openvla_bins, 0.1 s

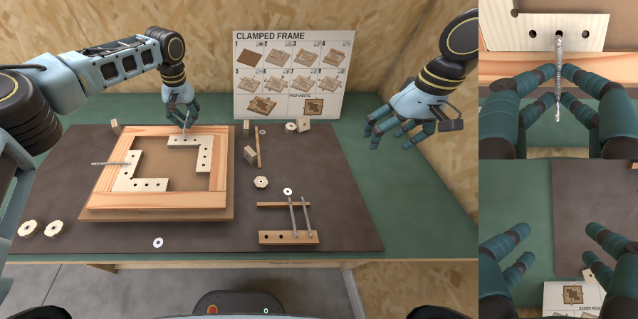R 342 -48 457, 0 61 79, -100 0 0, 57, tips 19 -36 131, 19 36 131, -19 36 131, -19 -36 131. L -168 -122 620, 0 61 79, -100 0 0, 2, tips 19 9 130, 19 -9 131, -19 -10 130, -19 9 130. Base. Head 0 52. Camera 528, 0 -61 -79

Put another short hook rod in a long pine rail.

128 128 128 128 128 128 130 128 128 128 128 128 128 128 128 128 128 128 128 127 129 129 128 127 127 0 128 128 128 128 128 128 128 128 128 128 128 128 128 128 128 128 128
